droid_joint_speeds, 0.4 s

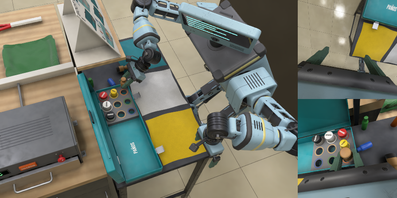R joints 140 28 -106 117 54 -77 -84, 577 -80 90, 71 1 -70, 2 -100 0, 30. L joints 25 114 29 106 119 -101 27, 406 439 229, 0 0 -100, 0 -100 0, 110. Torso joints 306. Base. Camera 819 783 1278, -23 -51 -83, -94 35 5

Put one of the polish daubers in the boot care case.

[-0.04, -0.50, 0.05, -0.38, 0.07, -0.06, 0.10, 0.80, 0.00, 0.00, 0.00, 0.00, 0.00, 0.00, 0.00, 0.00, -0.002, 0.000, 0.000, 0.000]
